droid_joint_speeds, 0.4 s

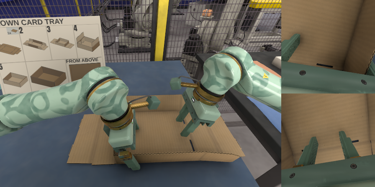R joints 88 44 -60 115 -131 116 -62, 517 -149 30, 0 27 -96, 100 0 0, 45. L joints 96 23 -75 115 -133 107 -36, 470 0 16, 1 -26 -97, -100 2 -2, 110. Torso joints 125. Base. Head -3 40. Camera 258 -4 383, 77 -4 -64, -5 -100 0

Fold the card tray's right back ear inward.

[0.24, 0.06, 0.04, -0.25, 0.11, 0.18, -0.31, 1.00, 0.00, 0.00, 0.00, 0.00, 0.00, 0.00, 0.00, 0.00, 0.000, 0.000, 0.000, 0.000, 0.00, 0.00]
